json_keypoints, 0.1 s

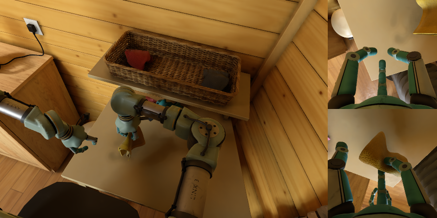R 489 32 160, 6 0 -100, -100 6 -6, 61, tips 0 -88 145, 13 5 149, -13 4 149. L 417 199 107, 29 -17 -94, 22 -95 24, 29, tips 0 22 146, 19 -11 147, -19 -11 147. Base. Camera 118 -174 874, 60 13 -79, 29 -95 7
{"right": {"points": [481.7, 32.1, 279.3, 529.0, 29.8, 161.9, 448.6, 34.4, 157.2], "thumb": [0.0, -87.5, 144.7], "index": [12.8, 5.2, 149.0], "middle": [-13.0, 4.5, 148.7]}, "left": {"points": [382.1, 220.2, 219.7, 422.4, 176.3, 112.8, 411.8, 222.2, 100.9], "thumb": [0.0, 22.2, 146.3], "index": [19.1, -11.4, 146.9], "middle": [-19.4, -11.4, 146.8]}, "base": [0.0, 0.0, 0.000]}

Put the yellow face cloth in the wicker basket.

{"right": {"points": [479.4, 32.1, 287.9, 520.5, 29.7, 170.4, 454.6, 33.5, 165.9], "thumb": [0.0, -86.9, 144.6], "index": [6.7, 3.6, 146.7], "middle": [-7.5, 4.4, 146.5]}, "left": {"points": [382.3, 220.1, 219.5, 422.7, 176.2, 112.6, 412.1, 222.3, 100.8], "thumb": [0.0, 22.5, 146.3], "index": [19.3, -11.5, 146.8], "middle": [-19.5, -11.5, 146.7]}, "base": [0.2, 0.0, 0.000]}
